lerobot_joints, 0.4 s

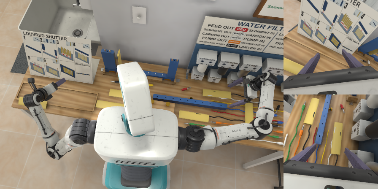R joints 69 79 -75 63 -67 90 74, 407 -539 838, 2 42 -91, 100 -5 0, 124. L joints -11 32 57 126 63 -98 17, 376 498 913, 70 -6 -71, 34 -85 41, 96. Torso joints 307. Base. Camera -210 -33 2106, 42 2 -91, 7 -100 0
{"right_j1.pos": 68.8, "right_j2.pos": 79.5, "right_j3.pos": -75.0, "right_j4.pos": 63.1, "right_j5.pos": -66.5, "right_j6.pos": 89.5, "right_j7.pos": 74.3, "right_grip.pos": 97, "left_j1.pos": -11.2, "left_j2.pos": 31.8, "left_j3.pos": 57.0, "left_j4.pos": 126.4, "left_j5.pos": 62.9, "left_j6.pos": -97.8, "left_j7.pos": 17.0, "left_grip.pos": 75, "t1.pos": 306.9, "forward.pos": 0.0, "left.pos": 0.0, "turn_left.pos": 0.0}

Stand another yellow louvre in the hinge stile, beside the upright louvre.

{"right_j1.pos": 64.9, "right_j2.pos": 78.0, "right_j3.pos": -76.1, "right_j4.pos": 60.6, "right_j5.pos": -65.0, "right_j6.pos": 85.6, "right_j7.pos": 71.2, "right_grip.pos": 97, "left_j1.pos": -11.2, "left_j2.pos": 31.8, "left_j3.pos": 57.0, "left_j4.pos": 126.4, "left_j5.pos": 62.9, "left_j6.pos": -97.8, "left_j7.pos": 17.0, "left_grip.pos": 75, "t1.pos": 306.9, "forward.pos": 0.0, "left.pos": 0.0, "turn_left.pos": 0.0}
